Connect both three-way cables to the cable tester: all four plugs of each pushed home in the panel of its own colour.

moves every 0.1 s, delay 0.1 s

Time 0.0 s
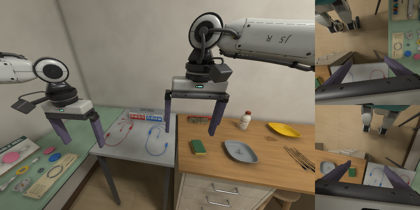C528 R526560321500600500401500511128e589505281 L432579326500600500401500511128e382506270 E506528

hold
B500500503
B500500512
B500500525
R499500500 B500500537
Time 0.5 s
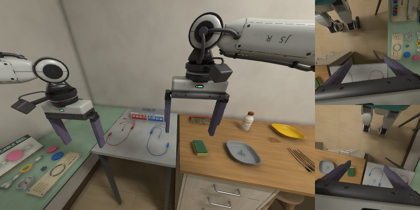C528 R526560321500600500401500511128e589505280 L432579326500600500401500511128e383506271 E506528

L498500499 B500500547
R499500500 B500500556
B500500563
R499500500 B500500569
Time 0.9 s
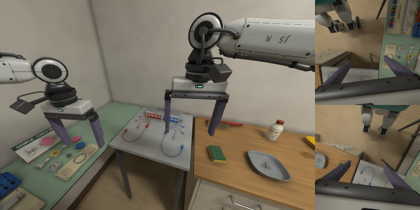C528 R526560321500600500401500511128e590505279 L431579325500600500401500511128e383506272 E506528

B500500574
B500500576
B500500575
B500500573
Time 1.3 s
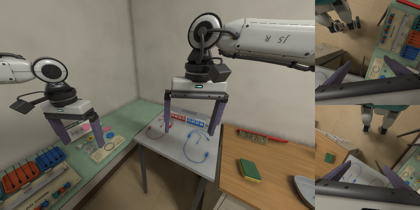C528 R525560321500600500401500511128e590505279 L431579325500600500401500511128e383506272 E506528

L500500500 B500500569
B500500563
B500500555
B500500546
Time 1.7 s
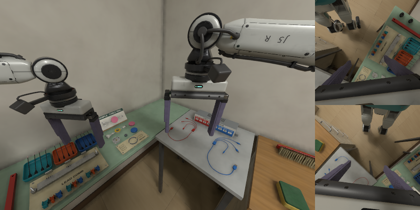C528 R526560321500600500401500511128e590505279 L431579326500600500401500511128e383506272 E506528

L501500500 B500500536
B500500524
R501500500 B500500512
R502500500 L502500501 B503500503
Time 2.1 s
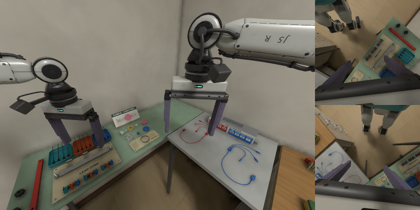C528 R526560321500600500401500511128e589505281 L432579326500600500401500511128e382506270 E506528

B512500499
B523500499
B535500500
B545500501
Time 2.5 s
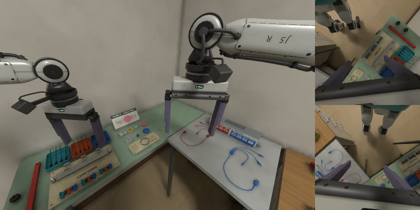C527 R526560321500600500401500511128e588505280 L432579326500600500401500511128e382506268 E506528

B553500501
B558500500
B562500500
B564500500
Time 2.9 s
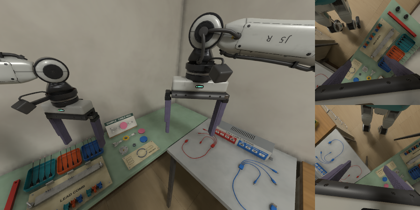C528 R526560321500600500401500511128e588505278 L432579326500600500401500511128e382506266 E506528

B563500500
B561500500
B556500500
B550500500
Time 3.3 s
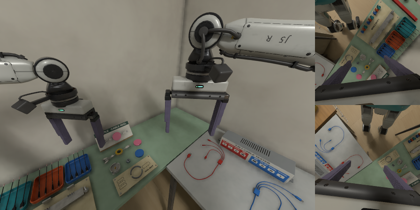C528 R526560321500600500401500511128e588505278 L432579326500600500401500511128e382506266 E506528

B541500500
B531500500
B520500500
B509500500
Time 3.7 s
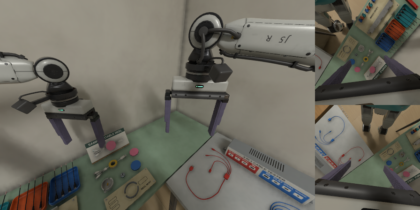C528 R526560321500600500401500511128e588505280 L432579326500600500401500511128e382506268 E506528

B502500495
B501500486
B504500475
B507500463
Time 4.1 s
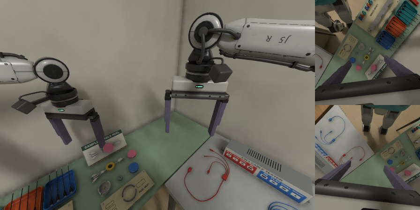C527 R526560321500600500401500511128e588505282 L432579326500600500401500511128e382506269 E506528

R501500501 B509500453
L501500500 B510499444
R501500499 B512499437
L501500501 B513499431
